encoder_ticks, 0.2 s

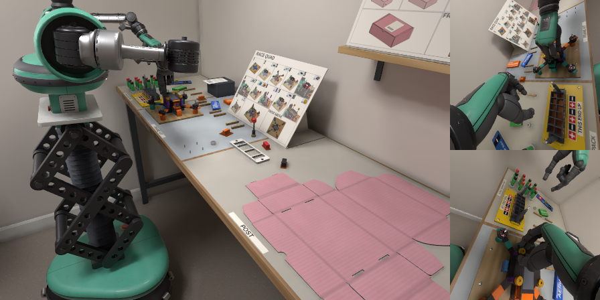R joints 87 21 -96 109 68 -48 20, 359 135 93, 1 1 -100, 26 97 1, 19, tips 14 30 124, 24 63 125, 6 64 125, -10 41 62, -22 40 55. L joints 72 102 -67 118 117 -58 -40, 384 354 185, 0 0 -100, -64 77 -1, 21, tips 15 -22 125, 15 -72 125, 6 -44 75, -10 -40 66, -21 -39 60. Torso joints 293. Base. Camera 2 -1163 494, 40 79 -47, 89 -46 -1
3040,2282,954,3292,2827,1499,2273,19,14,30,124,24,63,125,6,64,125,-10,41,62,-22,40,55,2863,3206,1284,3391,3383,1388,1587,21,15,-22,125,15,-72,125,6,-44,75,-10,-40,66,-21,-39,60,293,0,0,2048

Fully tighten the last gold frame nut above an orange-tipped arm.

3040,2282,954,3292,2827,1499,2273,20,14,29,124,24,65,125,6,65,125,-10,41,65,-22,40,58,2863,3206,1284,3391,3383,1388,1587,21,16,-22,125,15,-72,125,5,-44,75,-10,-40,67,-21,-39,60,293,0,0,2048
